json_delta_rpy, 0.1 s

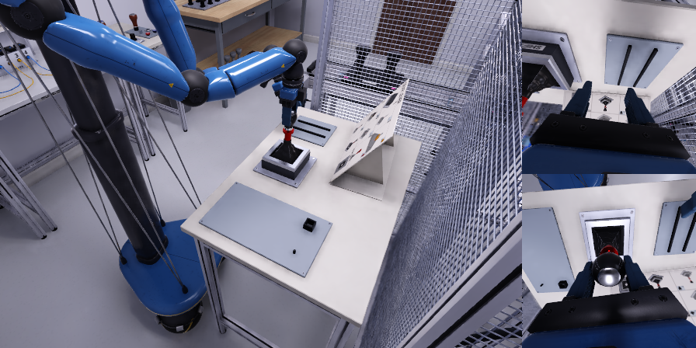R 529 182 215, 0 1 -100, 13 99 1, 52. L 505 398 127, 49 -17 -86, 33 95 0, 60. Base. Camera 686 -707 786, -20 70 -68, 96 28 0

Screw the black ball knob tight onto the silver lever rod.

{"right": {"position": {"x": 0.0, "y": -0.4, "z": -0.1}, "rotation": {"roll": 0.0, "pitch": 0.0, "yaw": -11.8}, "grip": 0.45}}
